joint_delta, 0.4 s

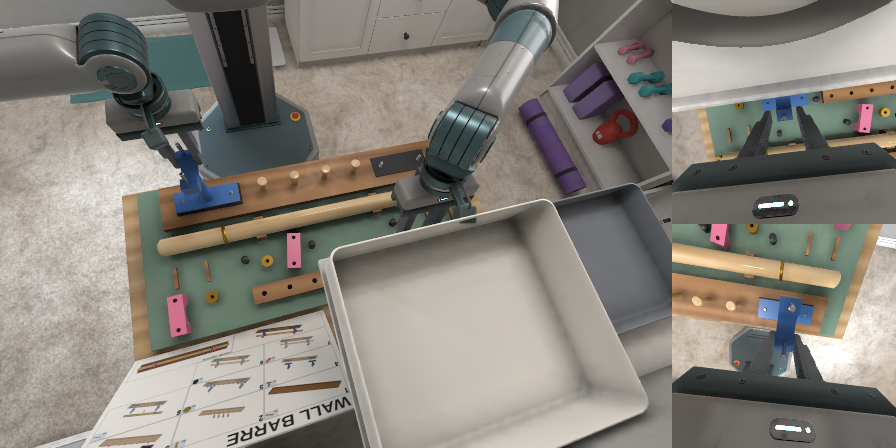R joints 93 37 -90 127 -87 90 -91, 469 -137 181, 0 0 -100, 1 -100 0, 32. L joints 94 42 -93 90 -99 80 -131, 731 275 190, 26 0 -96, 1 -100 0, 46. Torso joints 652. Base. Camera 838 16 772, -27 18 -95, 25 96 11

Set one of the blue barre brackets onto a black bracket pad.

R493499496502488498502468 L468501491501474470507500 B500500500
